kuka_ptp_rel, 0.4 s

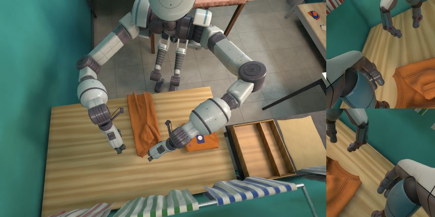R joints 111 34 -58 86 67 -76 12, 903 -106 916, -1 -1 -100, 84 55 -1, 42, tips 21 27 153, 29 89 155, 6 89 155. L joints 150 36 -120 85 110 -39 0, 902 120 900, 0 0 -100, -75 66 0, 39, tips 21 -29 153, 30 -87 154, 6 -88 154. Torso joints 268. Base. Camera 952 137 1814, -33 -5 -94, -25 97 3

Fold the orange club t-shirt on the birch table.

R: PTP_REL {A1 -0.12, A2 -0.04, A3 -0.06, A4 -0.07, A5 -0.06, A6 0.09, A7 -0.02}
R: GRIP(42.3)
L: PTP_REL {A1 -0.25, A2 -1.33, A3 0.98, A4 3.52, A5 -15.26, A6 -1.77, A7 24.36}
L: GRIP(43.8)
SET_torso({t1 1.3})
